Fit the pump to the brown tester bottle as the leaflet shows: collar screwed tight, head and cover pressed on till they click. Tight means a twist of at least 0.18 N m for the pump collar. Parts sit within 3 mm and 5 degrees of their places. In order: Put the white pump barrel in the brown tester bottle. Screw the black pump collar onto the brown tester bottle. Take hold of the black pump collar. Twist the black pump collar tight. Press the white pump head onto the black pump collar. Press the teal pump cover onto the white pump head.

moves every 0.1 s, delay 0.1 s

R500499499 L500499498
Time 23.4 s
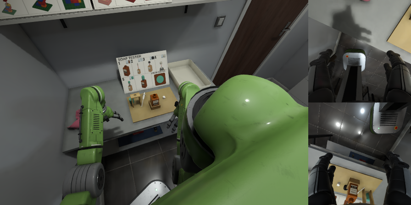C552 R540662348500600500425500434126t518426647i518574647m482574647r482426647e532626276 L439662341500600500574500567126t518574647i518426647m482426647r482574647e450615266

B504497500
B513490500
B525480500
B536471500
B543466500
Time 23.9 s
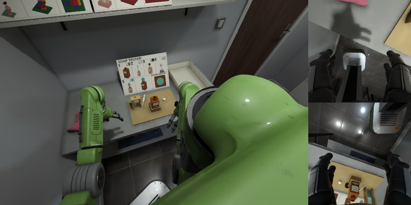C551 R540661349500600501425500434126t518426647i518574647m482574647r482426647e532627280 L439661342500600501574500567126t518574647i518426647m482426647r482574647e450615270

B546464500
L500501503 B545465500
B538470500
R500497493 B527478500
B515488500
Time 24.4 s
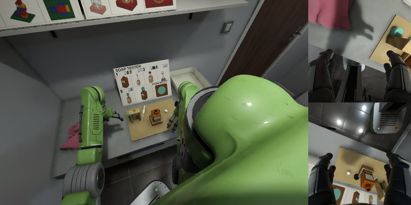C552 R541662346500600499425499434126t518426647i518574647m482574647r482426647e532626272 L439662339500600499574501567126t518574647i518426647m482426647r482574647e451615262

hold
hold
hold
hold
hold
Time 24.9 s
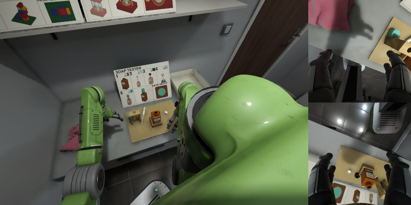C551 R540661348500600500425500434126t518426647i518574647m482574647r482426647e532626278 L439661341500600500574500567126t518574647i518426647m482426647r482574647e450615268

hold
hold
hold
hold
hold
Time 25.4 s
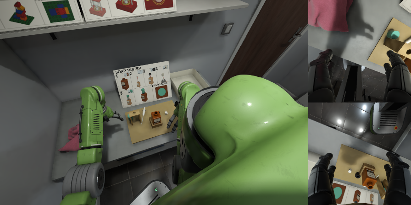C552 R540661347500600500425500434126t518426647i518574647m482574647r482426647e532626276 L439662341500600500574500567126t518574647i518426647m482426647r482574647e450615266

R497500501500497500500t500503500i500497500m500497500r500503500
R494500506500494500500t500509500i500491500m500491500r500509500
R491500509500491500500t500512500i500488500m500488500r500512500
R489500510500489499500t500510500i500489500m500489500r500511500
R485501512500486499500t500507500i500489500m500489500r500511500
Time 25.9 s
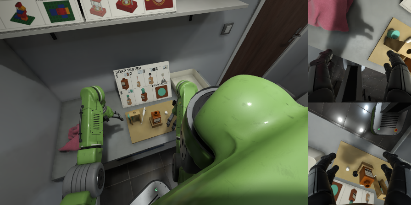C552 R536662351501600499436500424105t518439647i518560647m482560647r482440647e532626279 L439662341500600499574500567126t518574647i518426647m482426647r482574647e450615266

R482500514500483500500t500505500i500489500m500489500r500511500e499494515 Le500501500
R480500517500480500500t500505500i500489500m500489500r500511500e498490517 Le500502501
R478500521500478499500t500506500i500489500m500489500r500511500
R476502522500476499500t500507500i500489500m500489500r500511500
R475501523500476500500t500508500i500489500m500489500r500511500
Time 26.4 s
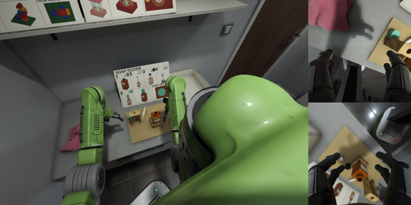C552 R525664362503600498469499405078t518449647i518543647m482543647r482457647e531623288 L439662341500600500574500567126t518574647i518426647m482426647r482574647e450616266

R475501522501476500500t500509500i500489500m500489500r500511500
R475500522501475499500t500509500i500488500m500488500r500512500
R475501521501475499500t500509500i500488500m500488500r500512500
R475500522501476500500t500509500i500487500m500487500r500513500
R475501522501476500500t500512500i500493500m500493500r500507500
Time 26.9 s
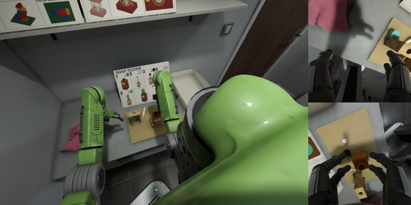C552 R513665373504600499508499400050t518462647i518528647m482528647r482472647e527621300 L439662341500600500574500567126t518574647i518426647m482426647r482574647e450616266

R475501522501475500500t500512499i500494499m500494499r500506499
R475501522501475500500t500513499i500496499m500496499r500504499
R475500522502475499500t500503499i500493498m500493498r500507498
R475501522502475499500t500511496i500479493m500479493r500521493
R475502522501475500500t500503501i500500501m500500501r500500501
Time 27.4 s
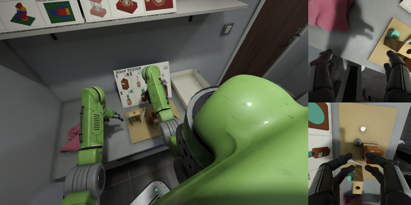C552 R500666385506600502551499414023t518476645i518516645m482516645r482484645e520618312 L439662341500600500574500567126t518574647i518426647m482426647r482574647e450616266

R476505521501476500500t500502501i500505502m500505502r500495502e488489520 Le499500501
R477508521502476500500t500499502e488492518
R479513519502475500500e493499510 Le500496501
R481518517502475500500
R485523514502476500500
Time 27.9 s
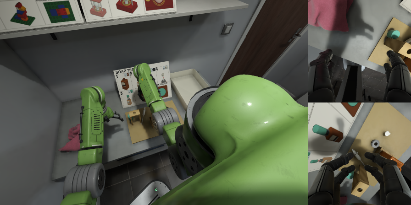C552 R489672396505600505583499444025t518479647i518520646m482520646r482480646e514615321 L439663341500600500574500567126t518574647i518426647m482426647r482574647e451616266

R489527510502477500500
R493527505502478501500
R496524502502481501500
R499521500502484501500
R500517500501487500500
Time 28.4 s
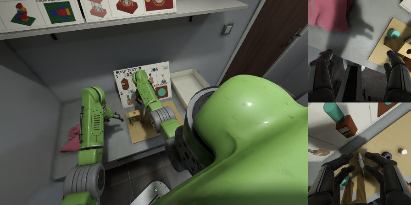C552 R485685400502600508597500477025t518479647i518520646m482520646r482480646e513618323 L439663340500600500574500567126t518574647i518426647m482426647r482574647e451616265

R501513499501490500500
R501509499501493500500
R501505498501496501500
hold
hold
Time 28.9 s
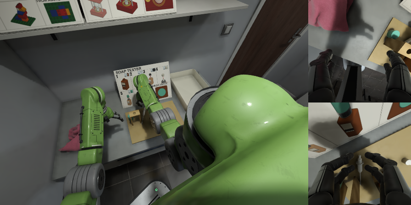C552 R485690400501600510599500488025t518479647i518520646m482520646r482480646e513619322 L439663340500600500574500567126t518574647i518426647m482426647r482574647e451616265

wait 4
R500498498
hold
hold
hold
R500507499
R500516500
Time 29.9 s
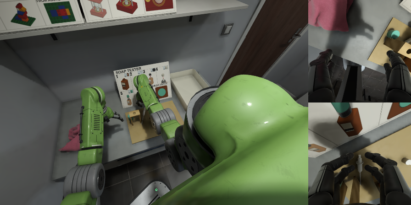C552 R485691400501600510599500488025t518479647i518520646m482520646r482480646e513620323 L439663341500600500574500567126t518574647i518426647m482426647r482574647e451616266

R500521500
R500520499t500503500i500498500m500498500r500502500
R501515498t500505500i500495500m500495500r500505500
R500509498t500505500
R500503498t500505500i500495500m500495500r500505500
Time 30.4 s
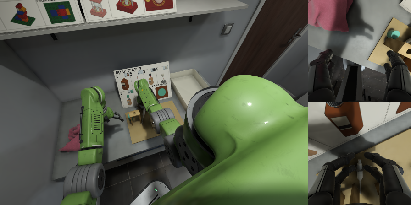C552 R485700400501600509599500488017t518484646i518517647m482517647r482483647e513621324 L439663340500600500574500567126t518574647i518426647m482426647r482574647e451616265

R500501498t500505500i500495500m500495500r500505500
Rt500505500i500495500m500495500r500505500
Rt500505500i500495500m500495500r500505500
Rt500505500i500495500m500500499r500500499
Rt500505500i500495500m500500499r500500499
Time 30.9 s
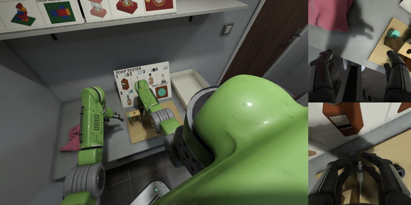C552 R485700401501600510599500488002t518491647i518510647m482513647r482487647e513621324 L439663340500600500574500567126t518574647i518426647m482426647r482574647e451616266

Rt500505500i500495500
Rt500501499i500498499m500497499r500503499
Rt500504497i500492496m500491497r500509497
Rt500502498i500496497m500494498r500506498
hold
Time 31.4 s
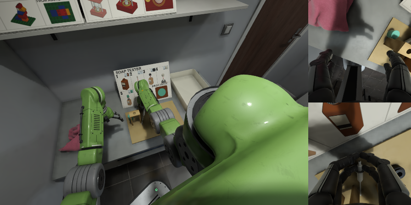C552 R485700401501600510599500488000t518494646i518507646m482513646r482487646e513621324 L439663340500600500574500567126t518574647i518426647m482426647r482574647e451616266

hold
R502489499
R504478499
R506464500
R507455500
R508447501
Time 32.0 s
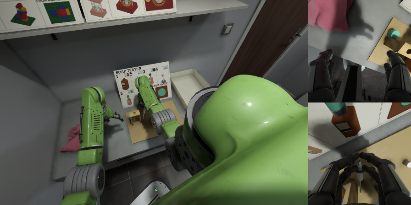C552 R487687401501599510599501488000t518494646i518507646m482513646r482487646e514619322 L439663340500600500574500567126t518574647i518426647m482426647r482574647e451616265

R509446500500500499500
R508448500507500498500
R507453498514501497500
R507457495520501497500
R506458494523501497500
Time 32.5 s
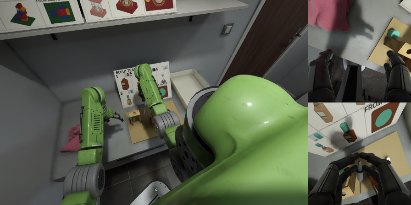C552 R491662401503596528599500487000t518494646i518507646m482513646r482487646e517618313 L439663340500600499574500567126t518574647i518426647m482426647r482574647e451616265

R506459494525501496500
R506459494526502495500
R507461491526502496500
R508463487526501496500
R510467480526501495500
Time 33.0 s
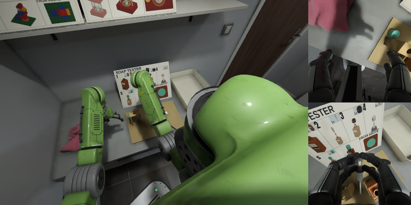C552 R495641399510574567599500485000t518494646i518507646m482513646r482487646e523625294 L439663341500600499574500567126t518574647i518426647m482426647r482574647e451616266

R511472473526501495500
R512480466526501496500
R513488461526502496500
R513496459526502495500
R512501459526501495500
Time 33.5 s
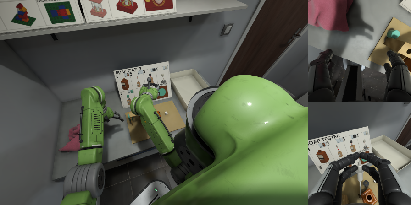C552 R502631383516537592598500483000t518494646i518507646m482513646r482487646e538632269 L439663341500600500574500567126t518574647i518426647m482426647r482574647e450615266

R510505461525501495500
R509507465523501496500
R506509474518500497500
R503510483513500497500
R501507491507500498500
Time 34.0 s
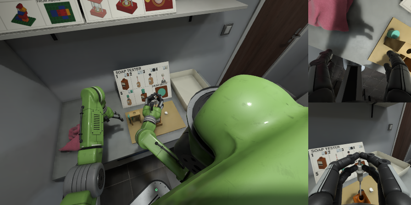C552 R506634368518503598598500482000t518494646i518507646m482513646r482487646e555633258 L439663341500600500574500567126t518574647i518426647m482426647r482574647e450615266

hold
R500500498501500500500
hold
hold
R500505499
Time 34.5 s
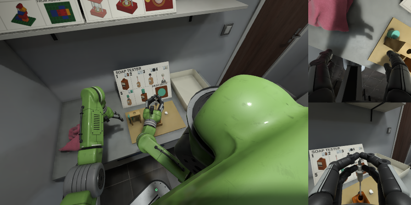C552 R506635368518500598598500482000t518494646i518507646m482513646r482487646e555633258 L439663341500600500574500567126t518574647i518426647m482426647r482574647e450616266

R499512499501500500500
R499520499
R500526499
R500532499
R500534498
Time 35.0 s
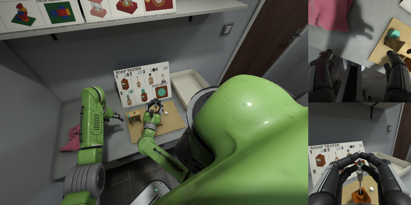C552 R506648368518499598598500482000t518494646i518507646m482513646r482487646e554635259 L439663341500600500574500567126t518574647i518426647m482426647r482574647e450615266

R500531498
R500527498
R500524498
R500522499
R500519499
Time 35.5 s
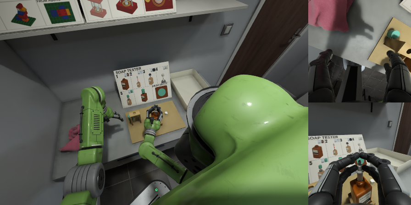C552 R506661368518499598598500482000t518494646i518507646m482513646r482487646e552638261 L439663341500600500574500567126t518574647i518426647m482426647r482574647e450616266

R500516499
R500512498
R500509498i500497499
R500505498t500498500i500501500m500498499r500502499
Rt500491501i500508501m500504500r500497500
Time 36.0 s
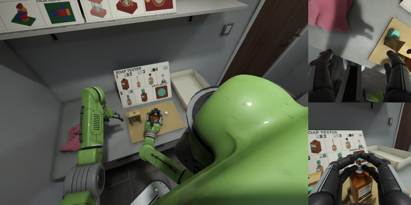C552 R506667368518499598598500482000t518493646i518507646m482513646r482487646e551639262 L439663341500600500574500567126t518574647i518426647m482426647r482574647e450615266

R500499499t500487501i500513501m500507500r500493500
Rt500488500m500507500r500493500
hold
Rt500498500
hold
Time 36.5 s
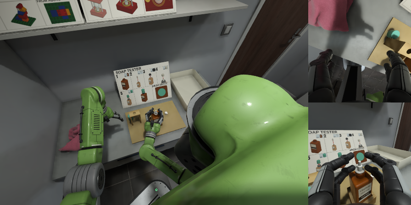C552 R506667368518499598598500482024t518480647i518520647m482521646r482479646e551639262 L439663341500600500574500567126t518574647i518426647m482426647r482574647e450615266

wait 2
R500491499t500494500i500506500m500506500r500494500
R500484499499500500500
R500483503493500501500t500495500
R500487508487500502500
R500493515481499503500
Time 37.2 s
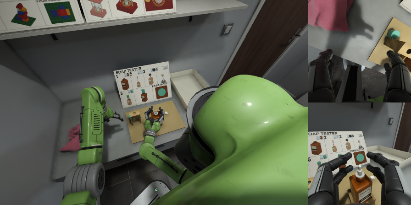C552 R506662369518506598598500482036t518474647i518526647m482526646r482474646e552637260 L439663341500600500574500567126t518574647i518426647m482426647r482574647e450616266

R499500521478499504500
R498503523477499504500
R498505523476498504500
R499507523475498505500
R499508523475499505500e473502527
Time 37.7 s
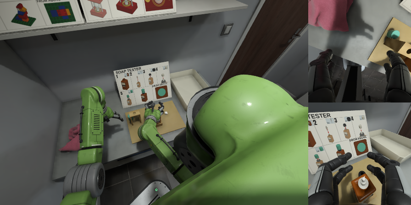C552 R506664380515544588599499484036t518474647i518526647m482527646r482474646e541635264 L439663341500600500574500567126t518574647i518426647m482426647r482574647e450615266

R500510521475498504500e474501534
R502513518475498504500
R505515513476498504500
R507518505476499503500
R508519499476499503500
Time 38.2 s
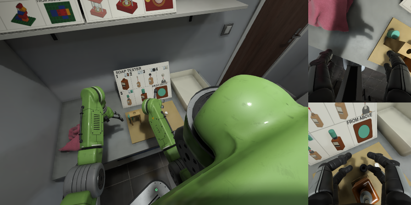C552 R507674389508581558599500486036t518474647i518526647m482527646r482474646e530634281 L439663341500600500574500567126t518574647i518426647m482426647r482574647e450616266

R507520496475499503500
R506521496475498503500
R505522498476498503500
R503522499477499503500
R502520500479499502500
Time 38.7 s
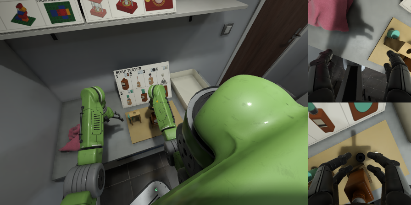C552 R510685388502597523599500489036t518474647i518526647m482527646r482474646e526629301 L439663341500600500574500567126t518574647i518426647m482426647r482574647e450616266

R501515500483499501500
R501510500488500501500
R501505499494500501500
hold
hold
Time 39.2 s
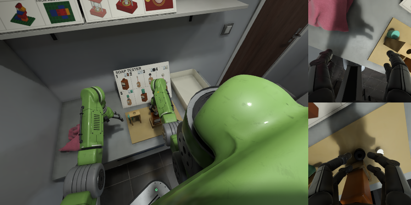C552 R510691387500600500600500490036t518474647i518526647m482527646r482474646e525625311 L439663340500600500574500567126t518574647i518426647m482426647r482574647e450616265

hold
hold
hold
R500508500
R500516500
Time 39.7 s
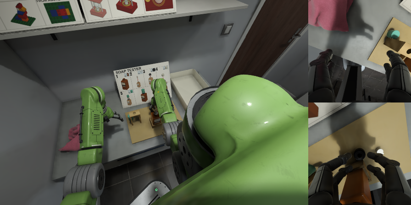C552 R510692388500600500600500490036t518474647i518526647m482527646r482474646e525625311 L439663341500600500574500567126t518574647i518426647m482426647r482574647e450616266

R500520500
R501519499t500503500i500497500m500498500r500502500
R500516498t500508500i500491500m500492500r500508500
R500510498t500512500i500487500m500489500r500512500
Rt500511500i500489500m500488500r500512500
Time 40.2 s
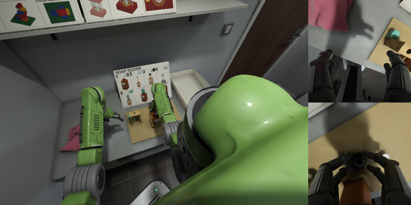C552 R510702388500600500600500490022t518481647i518519647m482520646r482480647e525627312 L439663341500600500574500567126t518574647i518426647m482426647r482574647e450616266

R500500499t500505500m500495500r500505500
Rt500502499i500495498m500497499r500503499
Rt500506497i500489495m500491496r500509496
Rt500511495i500483492m500484493r500516493
Rt500512495r500516493
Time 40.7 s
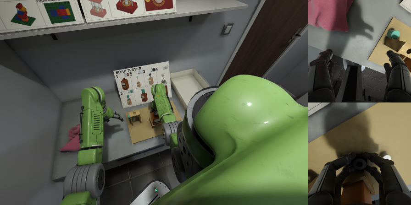C552 R510702388500600500600500490014t519484647i518515647m482517646r482483647e525628313 L439663341500600500574500567126t518574647i518426647m482426647r482574647e450616266

hold
Rt499510496
R500497498
R501490499500499500500
R503481501500497500500
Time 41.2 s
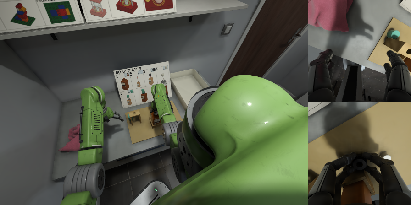C552 R510702388500600500600500490013t519486646i518514646m482516646r482484646e525627312 L439663341500600500574500567126t518574647i518426647m482426647r482574647e450616266

R504468502500493500500
R505458503500489500500
R506450504500486500500
R506447504499485499500
R505446501499484499500
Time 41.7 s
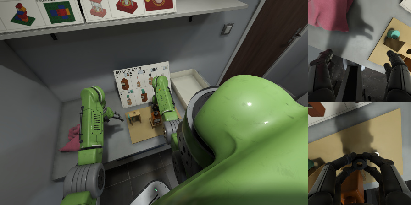C552 R513682390500600501600500507012t519486646i518514646m482516646r482484646e526620313 L439663341500600500574500567126t518574647i518426647m482426647r482574647e450616266

R502447495499484500500
R496454481499484500500
R491463468499485500500
R486478459499485499500
R484490458499486499500
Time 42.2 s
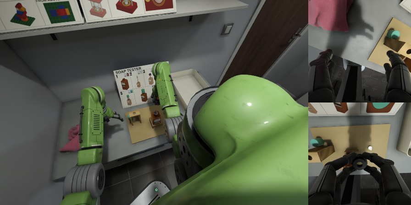C552 R510659380500600501593500537012t519486646i518514646m482516646r482484646e526613305 L439663340500600499574500567126t518574647i518426647m482426647r482574647e450615266

R487500466499489500500
R491505476499493500500
R495505488498496500500e500498492 Le500501501
R498502495e500496498 Le500502501
R500500498
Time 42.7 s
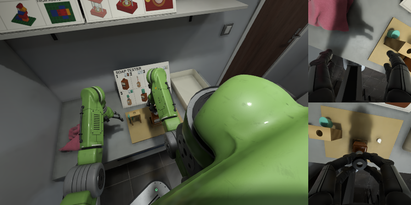C552 R506660370500600500588500548012t519486646i518514646m482516646r482484646e526613297 L439663341500600500574500567126t518574647i518426647m482426647r482574647e450616266

hold
hold
hold
R500504499
R500510499
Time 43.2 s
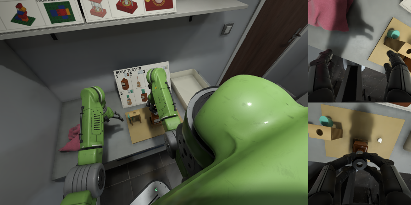C552 R506660370500600500588500548012t519486646i518514646m482516646r482484646e526613297 L439662341500600500574500567126t518574647i518426647m482426647r482574647e450616266

R500516499
R500519499
R500518499
R500514498
R500510498
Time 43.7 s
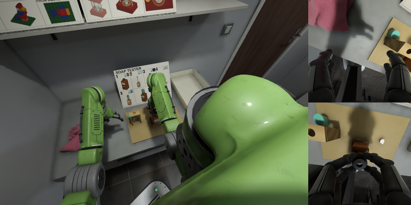C552 R506669370500600499588500548012t519486646i518514646m482516646r482484646e527617296 L439663341500600500574500567126t518574647i518426647m482426647r482574647e450616266

R500508498501503500500
R500505498501521500500
R500502498501542500500
R500500498500553500500
R500500498500554500500
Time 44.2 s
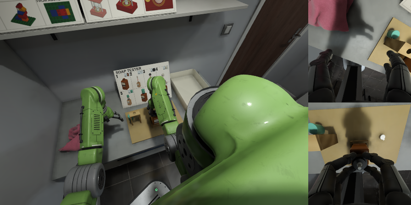C552 R506672370500600500600500501012t519486646i518514646m482516646r482484646e527621296 L439663341500600500574500567126t518574647i518426647m482426647r482574647e450616266

R500500498500554500500
R500500498500554500500i501486494m501485494r501515494
R500500498500555500500
R500500498500555500500
R500500499500555500500
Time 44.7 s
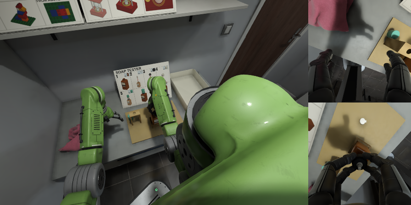C552 R506672369500600500565500424012t519486646i518514646m482516646r482484646e527625296 L439663341500600500574500567126t518574647i518426647m482426647r482574647e450616266

R500500499500554500500
R500500498500554500500
R499500498500555500500
R499500499500555500500
R500500499500555500500
